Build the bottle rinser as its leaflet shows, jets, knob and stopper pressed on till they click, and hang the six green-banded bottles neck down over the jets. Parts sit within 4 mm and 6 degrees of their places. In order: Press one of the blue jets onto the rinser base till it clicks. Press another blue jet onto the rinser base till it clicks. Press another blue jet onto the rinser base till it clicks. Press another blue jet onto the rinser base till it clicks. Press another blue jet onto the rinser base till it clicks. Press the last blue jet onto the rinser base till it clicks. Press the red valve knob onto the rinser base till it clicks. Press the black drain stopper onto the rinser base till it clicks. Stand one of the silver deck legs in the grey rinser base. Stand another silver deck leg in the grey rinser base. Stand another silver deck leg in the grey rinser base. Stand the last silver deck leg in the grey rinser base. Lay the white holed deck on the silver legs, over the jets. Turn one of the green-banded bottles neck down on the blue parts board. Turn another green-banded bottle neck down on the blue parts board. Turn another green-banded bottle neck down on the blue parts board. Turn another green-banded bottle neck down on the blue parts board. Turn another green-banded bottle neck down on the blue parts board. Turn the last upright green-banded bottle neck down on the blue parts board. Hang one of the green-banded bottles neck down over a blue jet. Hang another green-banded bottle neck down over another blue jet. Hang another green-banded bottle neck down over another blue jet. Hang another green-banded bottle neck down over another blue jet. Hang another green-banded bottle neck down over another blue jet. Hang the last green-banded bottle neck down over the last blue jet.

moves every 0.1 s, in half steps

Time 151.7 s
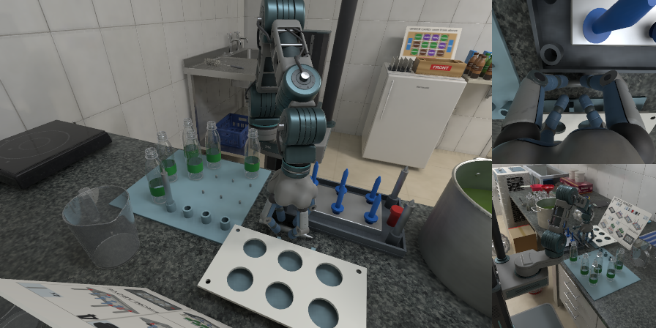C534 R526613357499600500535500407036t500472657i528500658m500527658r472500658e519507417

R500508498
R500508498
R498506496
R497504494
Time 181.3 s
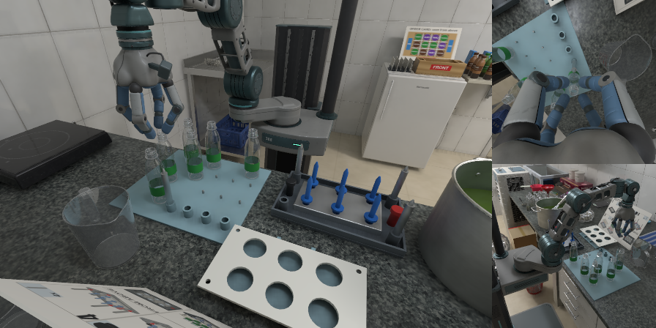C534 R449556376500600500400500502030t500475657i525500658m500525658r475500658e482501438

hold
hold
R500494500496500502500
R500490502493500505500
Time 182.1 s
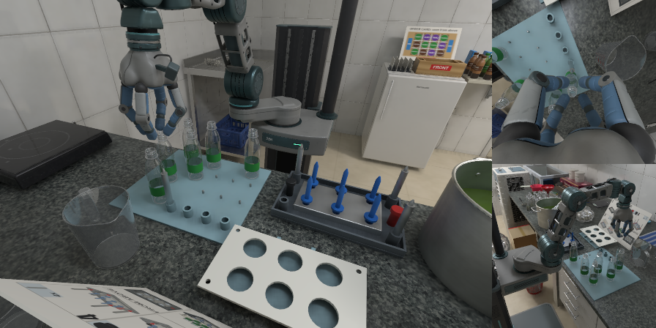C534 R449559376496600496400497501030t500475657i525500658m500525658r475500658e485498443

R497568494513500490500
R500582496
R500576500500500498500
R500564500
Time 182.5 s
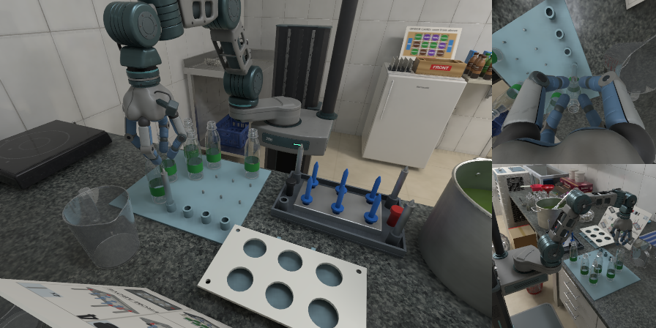C534 R449574375500600500400500501030t500475657i525500658m500525658r475500658e481501439

R500544498
R500526498
R500514500
R500508502
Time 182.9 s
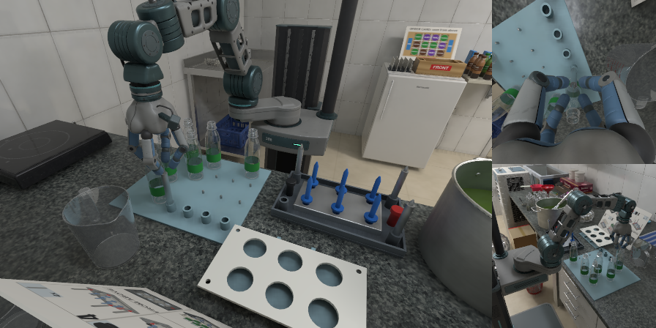C534 R449580375500600500400500501030t500475657i525500658m500525658r475500658e480502439

hold
R500500500
hold
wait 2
R498512502
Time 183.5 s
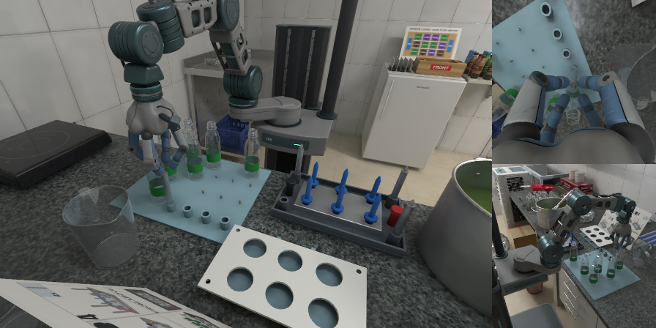C534 R449580375500600500400500501030t500475657i525500658m500525658r475500658e480502439

R496526502
R496540502
R498544500
R500538500
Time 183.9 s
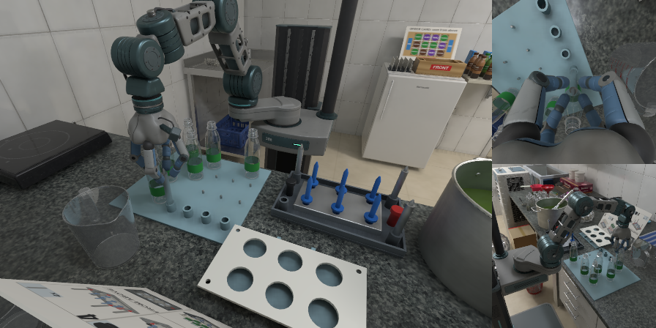C534 R448588375500600500400500501030t500475657i525500658m500525658r475500658e479504438

R500528500t500504500i495500500m500495500r505500500
R500514500
Rt500504500i494500500m500495500r506500500
Rt500504500i494500500m500495500r506500500
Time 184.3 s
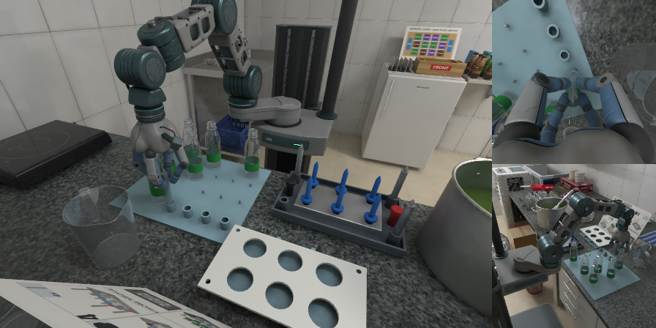C534 R448591375500600500400500501022t500479657i520500658m500520658r479500658e479504437

Rt500504501i494500500m500495500r506500500
Rt500504501i494500500m500495500r506500500
Rt500505500i494500500m500495500r506500500
Rt500501499i499500499m500495500r501500499
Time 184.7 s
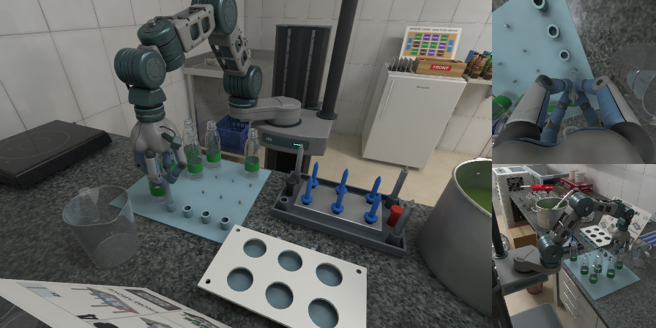C534 R448591375500600500400500501014t500483658i516500659m500515658r484500659e479504437

Rt500506497i491500496m500493497r509500496
Rt500515492i478500487m500480488r522500487
Rt500523487i466500477m500469478r534500477
Rt500525484i463500473m500466474r537500473
R500496500
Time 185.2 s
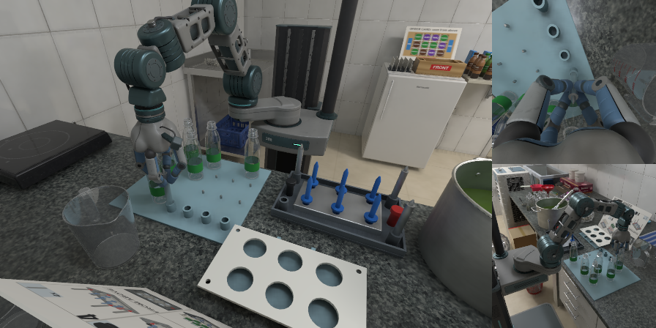C534 R448591375500600500400500501010t500484657i514500658m500513657r486500658e479504437

R500484500t500524485m500467475
R502468500
R514448500
R534436500
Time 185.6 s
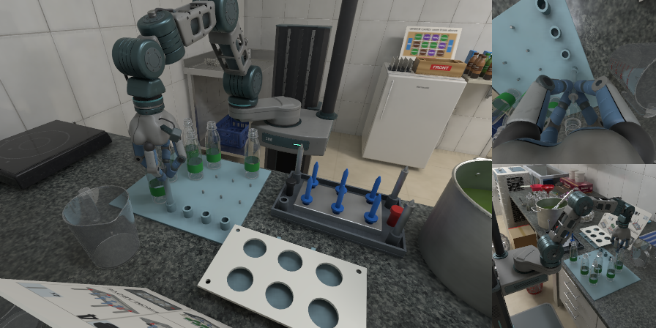C534 R449585375500600500400500501009t500485657i514500658m500513657r486500658e480503438

R575448501e533478524
R611470502
R631482504
R637484501502498500500
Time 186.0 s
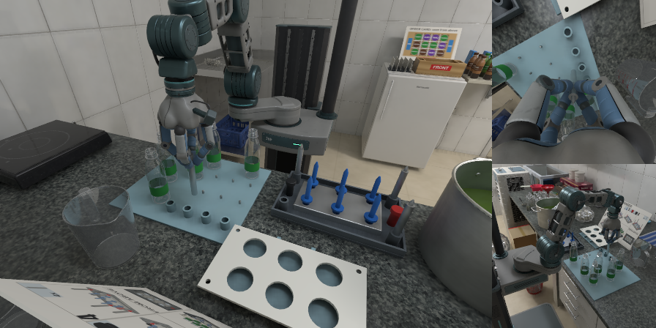C534 R470577375500600499400500501009t500485657i514500658m500513657r486500658e489497444

R639484499502490500500
R639484501500480498500
R637484501500470498500
R635486501502464498500
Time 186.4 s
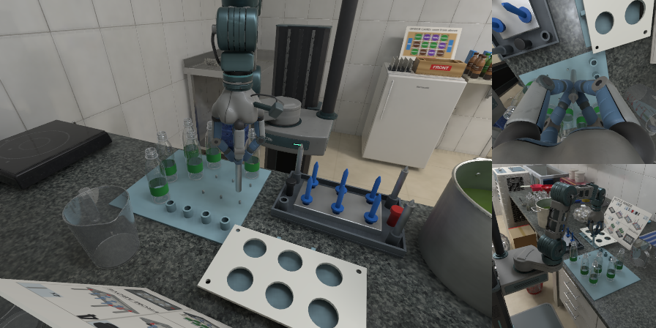C534 R499574376499600499401499488009t500485657i514500658m500513657r486500658e499494446

R625486501502468500500
R611490500500474500500
R585504502500484498500
R559520501502492498500
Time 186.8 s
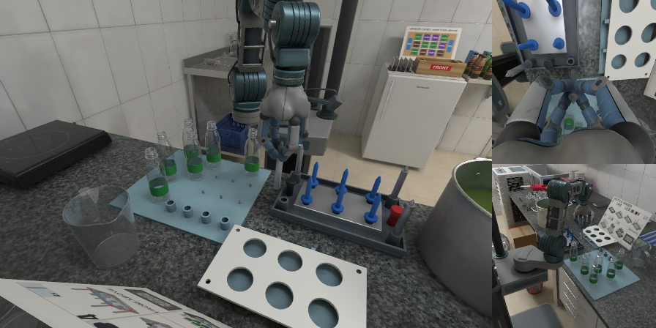C534 R522572376499600500405499470009t500485657i514500658m500513657r486500658e506493445

R530528500
R512524499500498500500
R502514500
R500508500
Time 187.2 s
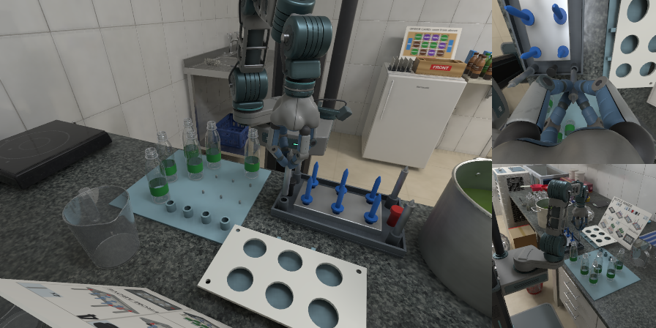C534 R526577376499600500405499468009t500485657i514500658m500513657r486500658e507493443

hold
hold
hold
R498502498
R500504496
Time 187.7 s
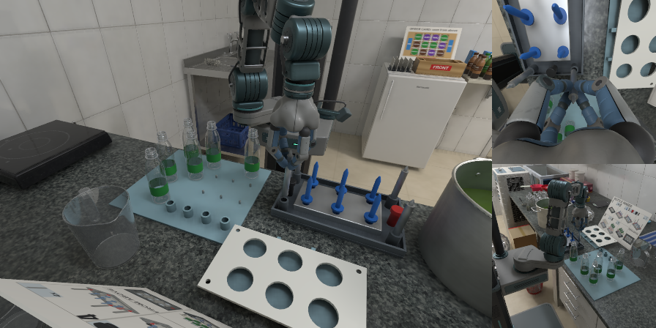C534 R526578376500600500405500468009t500485657i514500658m500513657r486500658e507493442

R500506496
R502508498
R500508500
R500508502t500523486i464499473r536499473
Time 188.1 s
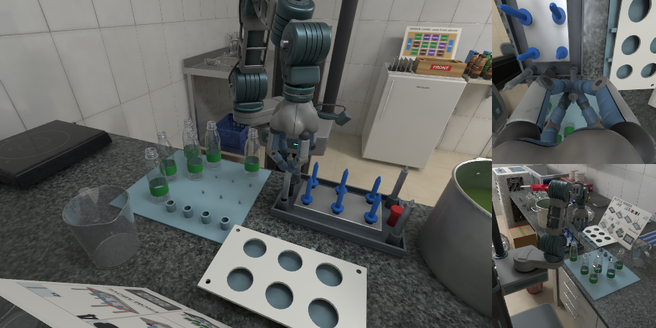C534 R526580375500600500405500468009t500485657i514500658m500513657r486500658e508494441

R500508502i464499473r536499473e498508498
R500510500i464499473r536499473
R498510500i464499473r536499473
R500510500i464499473r536499473
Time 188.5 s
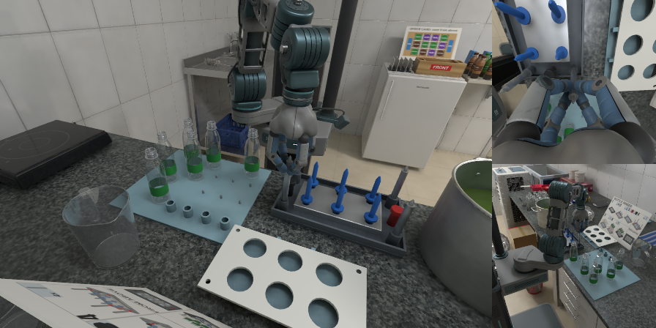C534 R526582375499600500405500468009t500485657i514500658m500513657r486500658e507495441

R500512500i464499473r536499473
R500512500i464499473r536499473
R500512500i464498473r536498473
R500512500i464498473r536498473
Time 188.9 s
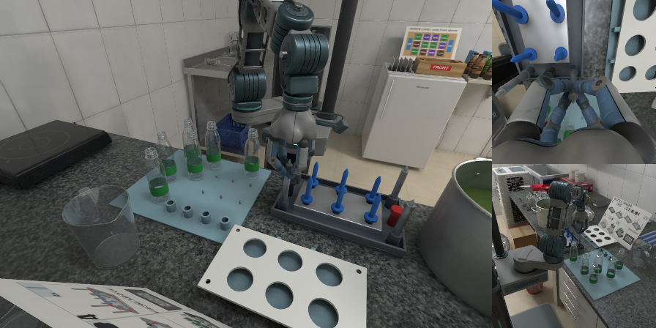C534 R526584375499600500405500468009t500485657i514500658m500513657r486500658e507495440

R500510500i464498473r536498473
R500510500i464498473r536498473
R500512500i464498473r536498473
R500512500i464498473r536498473
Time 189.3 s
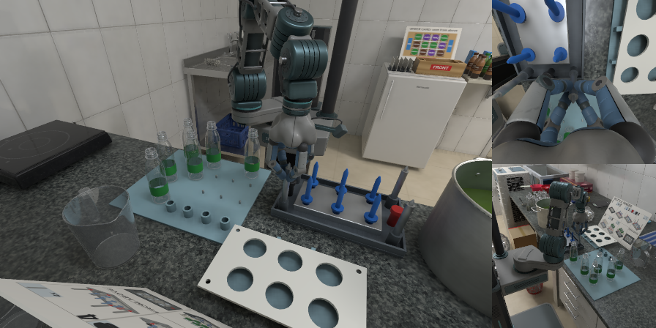C534 R526587375499600500405500468009t500484657i514500658m500513657r486500658e508496440

R500510500i464498473r536498473
R500510500i464498473r536498473
R500512500i464498473r536498473
R500512500i464498473r536498473
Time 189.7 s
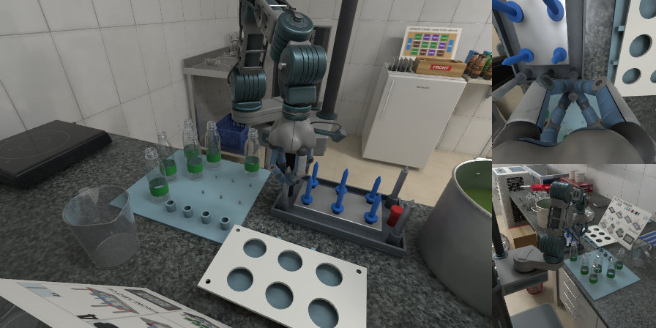C534 R526589375499600500405500468009t500485657i514500658m500513657r486500658e508496439

R500512500i464498473r536498473
R500510500i464498473r536498473
R500500500i464498473r536498473
Ri464498473r536498473
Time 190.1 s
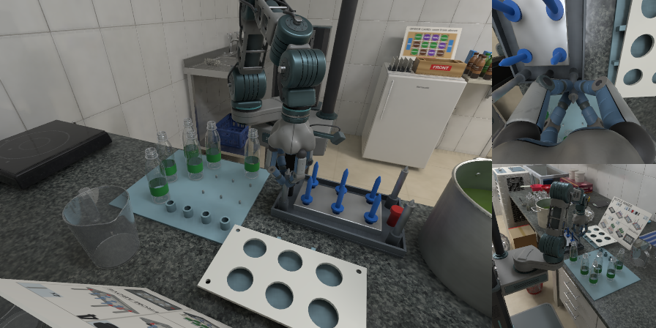C534 R526590375499600500405500468009t500484657i514500658m500513657r486500658e508496438

Ri464498473r536498473
Ri464498473r536498473
Ri464498473r536498473
Ri464498473r536498473
Rt500521488i467498477m500470478r533498477
Rt500510495i484499491m500485491r516499491
Rt500499500i501500500m500501500r499500500
Rt500497500i503500500m500503500r497500500
Rt500496500i504500500m500504500r496500500
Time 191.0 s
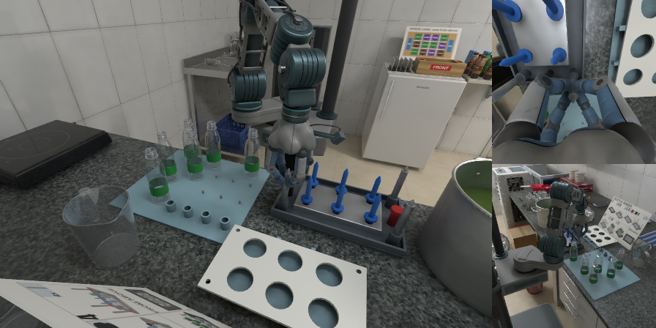C534 R526590375500600500405500468015t500482658i516500658m500515657r483500658e508496439

Rt500494499i508500499m500508499r493500499
Rt500494500m500507500r493500499
Rt500498500i504500500r496500500
hold
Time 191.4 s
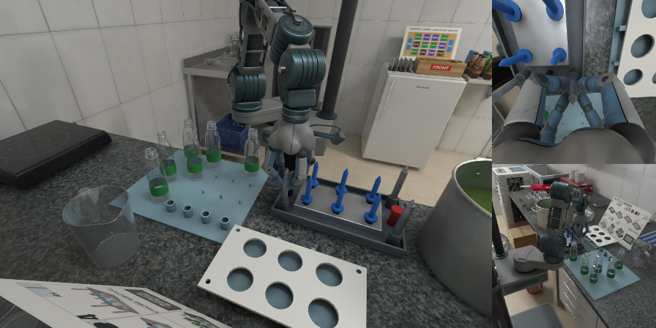C534 R526590375500600500405500468027t500477657i523500657m500522657r477500657e508496438

R500488500
R500474500t500497500i503500500m500503500r498500500
R500452496t500485500i515500500m500515500r486500500
R501436490t500478500i523500500m500523500r478500500
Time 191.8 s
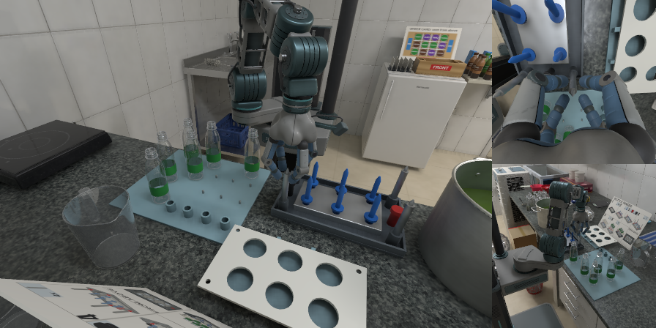C534 R526583375500600500405500468042t500469657i530500658m500530657r471500658e508495440

R503454455i519500500
R505492411500498500500t500490500
R507526380502496500500
R508540372500496500500
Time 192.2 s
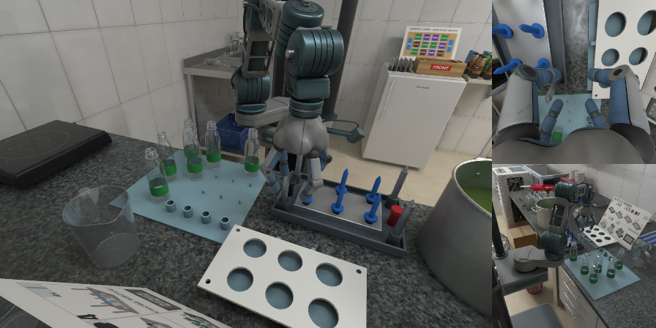C534 R527582356500600501406500466072t500455657i545500658m500545657r455500658e511499427

R506544372498496500500
R506546372498496500500
R507544380498496500500
R507540392498496500500
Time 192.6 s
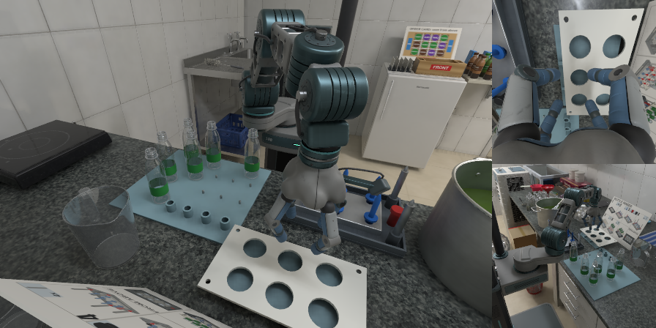C534 R528591331500600501407501464072t500455657i545500658m500546657r455500658e517513403

R505536413496496500500
R504536431
R503532457e512548464
R502526480
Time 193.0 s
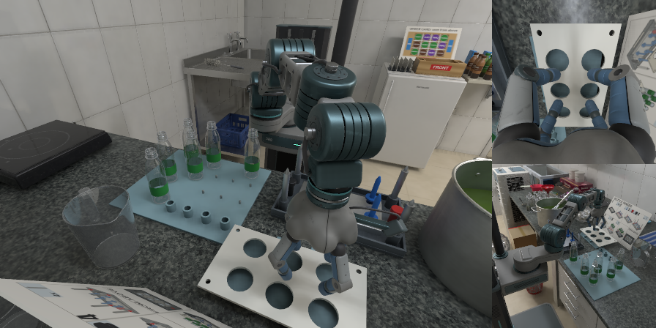C534 R529598318500600501407500462072t500455657i545500658m500546657r455500658e522526390

R499518494
R500510498
hold
hold
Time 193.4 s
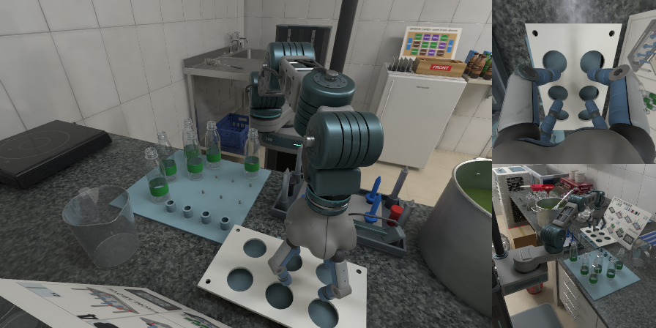C534 R529599318500600500407500462072t500455657i545500658m500546657r455500658e522527390

hold
R500516500
R502532498
R502544498
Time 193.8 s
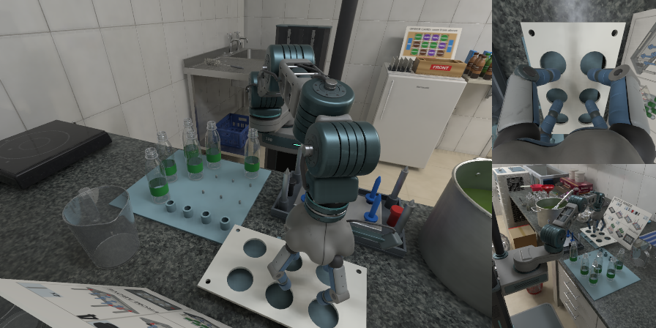C534 R529604318500600500407500462072t500455657i545500658m500546657r455500658e522528389

R502548500
R500542500
R500532500
R500516500
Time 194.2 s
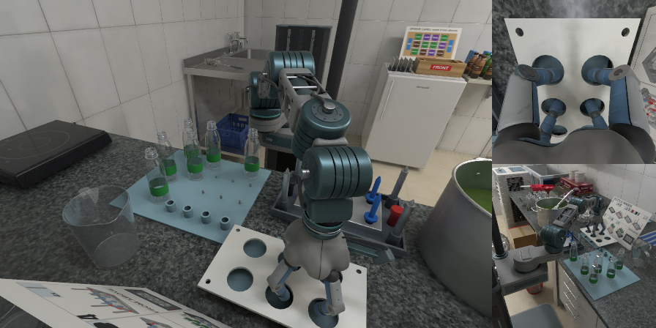C534 R529612318500600500407500462072t500455657i545500658m500546657r455500658e522531388

hold
hold
Rt500506500i493500500m500494500r507500500
Rt500512500i487500500m500488500r513500500
Rt500512500i487500500m500488500r513500500
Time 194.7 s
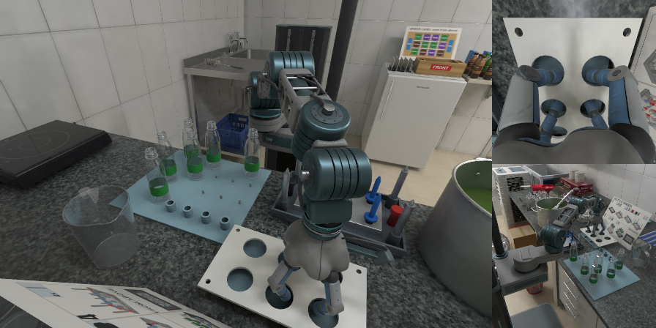C534 R529612318500600500407500462062t500460657i540500658m500541657r460500658e522531388

Rt500512500i487500500m500488500r513500500
Rt500505500i494500500m500490500r506500500
Rt500505500m500495500r500500499
Rt500505498i491500497m500494498r509500497
Rt500515494i477500490m500480491r524500490
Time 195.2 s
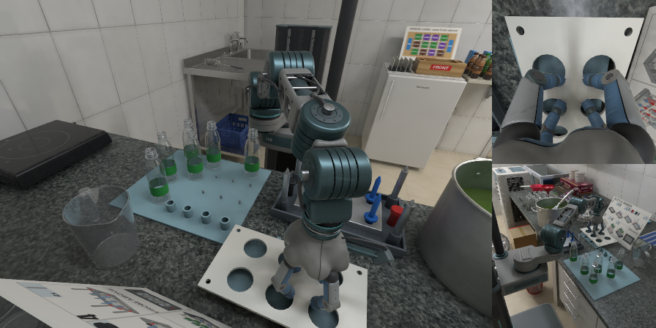C534 R529612318500600500407500462044t500469658i531500658m500532658r468500658e522531388

Rt500522489i465500481m500468483r535500482
Rt500523489i464500480m500467482r535500481
Rt500522489
Rt500523489i464500479m500467481r536500480
Rm500466481
Rr536500479
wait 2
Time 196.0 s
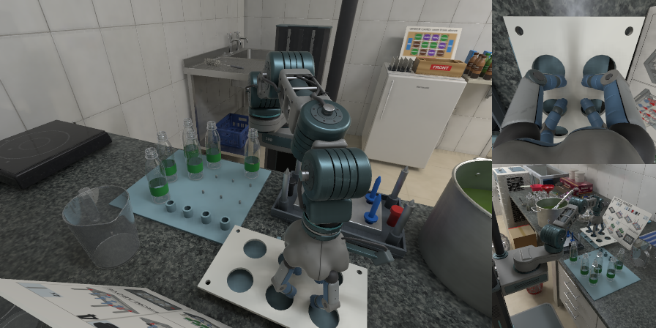C534 R529612318500600500407500462039t500471657i529500657m500529657r471500657e522531388

R500482500
R500464502
R505438507
R512418519
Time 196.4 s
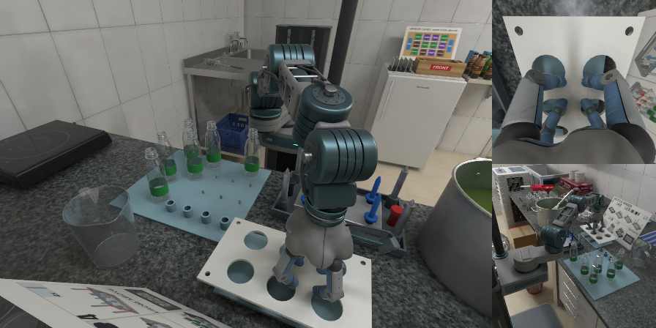C534 R530603319500600499407500462039t500471657i529500657m500529657r471500657e522528389

R524404533500502500500
R534402546502506500500
R541402555502508502500e512446547
R548406559502508502500
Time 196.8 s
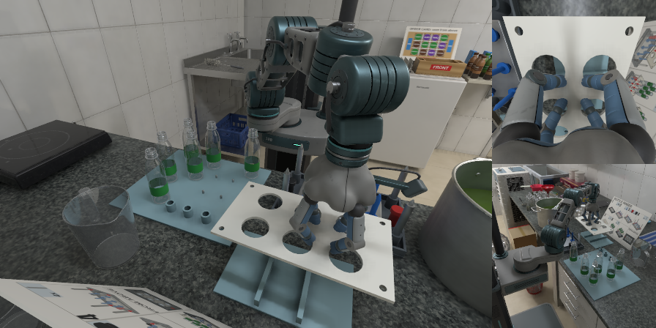C534 R537583328500600500406500466039t500471657i529500657m500529657r471500657e523516398

R552416566502508500500
R558432576502508500500
R565460585
R572484592502504500500
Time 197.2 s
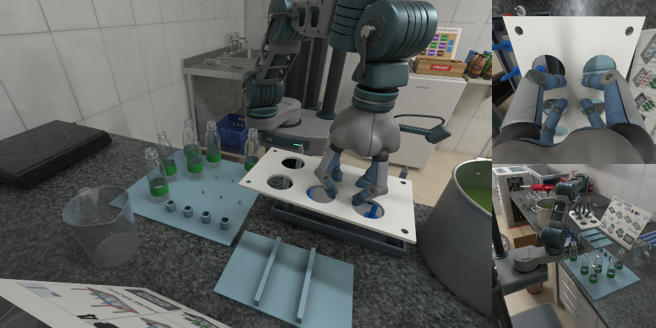C534 R550571344500600499404500470039t500471657i529500657m500529657r471500657e526505411

R574500594
R572504594502500500500
R572502592502496500500e506482552
R567502588502494500500
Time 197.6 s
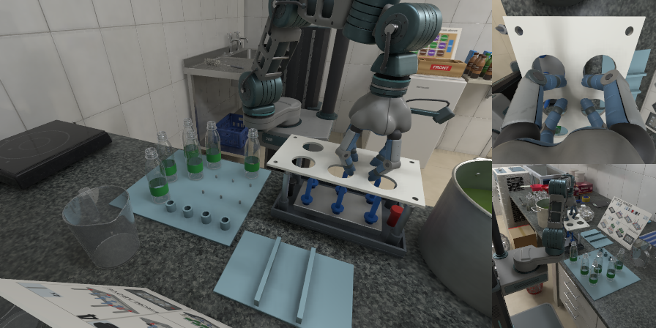C534 R565572363500600499405500470039t500471657i529500657m500529657r471500657e527499424

R555512574502492500500i464499478r536499479
R543520555502492500500
R526524529
R509522511
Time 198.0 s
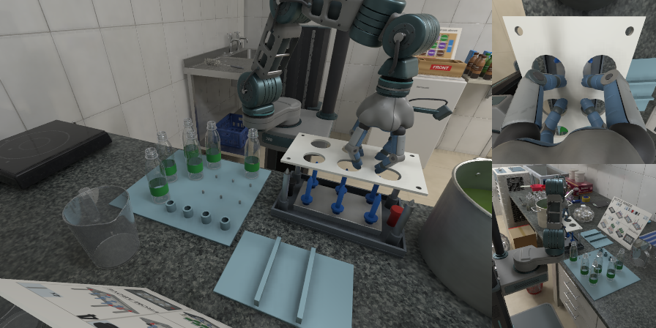C534 R573576373500600500406500466039t500471657i529500657m500529657r471500657e529497429

R500516502
R500508500500498500500
hold
Ri464499479r536499480
Ri464499479r536499480
Ri464499479r536499480
Ri464499479r536499480
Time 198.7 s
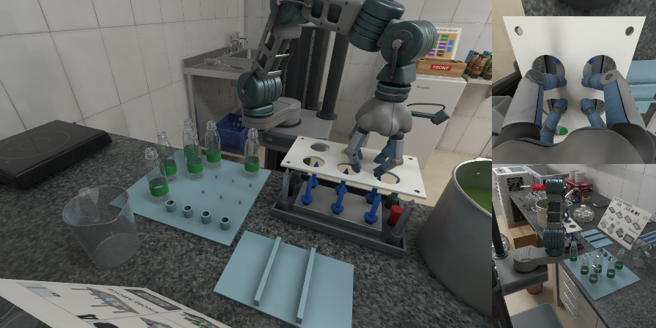C534 R573578373501600500406501465039t500471657i529500657m500529657r471500657e529498429

R498498500500500502500i464499479r536499480
Ri464499479r536499480
Ri464499479r536499480
Ri464499479r536499480
R502500502i464499479m500466480r536499479
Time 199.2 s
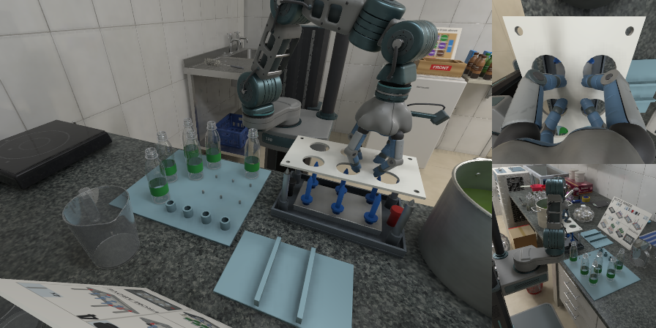C534 R573578373500600500406500465039t500471657i529500657m500529657r471500657e529498429

R504504501502500502500i464499479r536499479
R504508500i464499479r536499480
R502510500502500502500i464499479r536499480
R500510500i464498479r536498480
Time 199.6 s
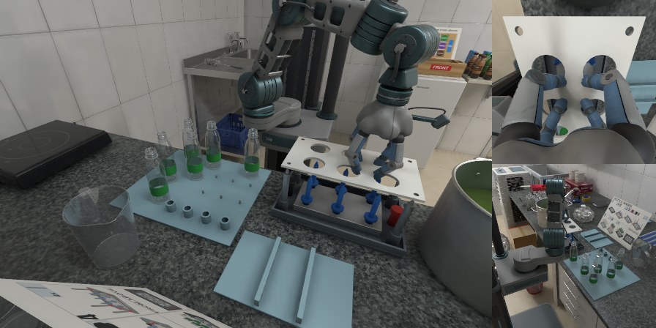C534 R573580373499600501406500465039t500471657i529500657m500529657r471500657e530498428

R500510500i464498479r536498480
R500510500i464498479r536498480
R500510502i464498479r536498480
R500510502i464498479r536498480
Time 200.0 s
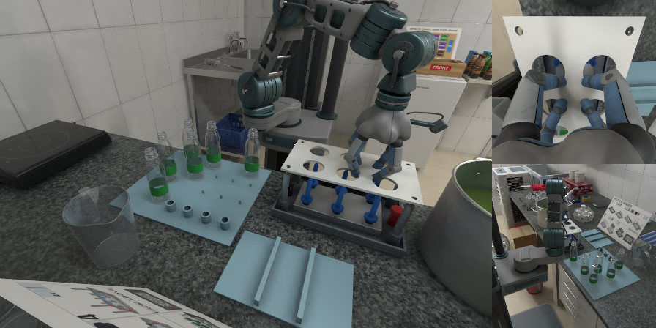C534 R573582373499600501406500465039t500471657i529500657m500529657r471500657e531499427

R500510500i464498479r536498480
R498510500i464498479r536498479
R498510500i464498479r536498479
R500510500i464498479r536498480
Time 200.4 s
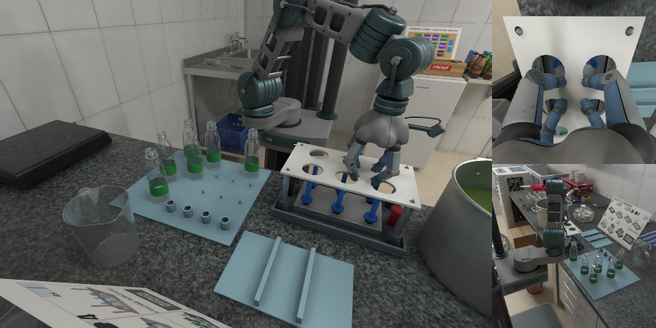C534 R573585373499600501406500465039t500471657i529500657m500529657r471500657e531499427

R500512500i464498479r536498480
R500512500i464498479r536498479
R498514502i464498479r536498480
R500498500i464498479r536498480
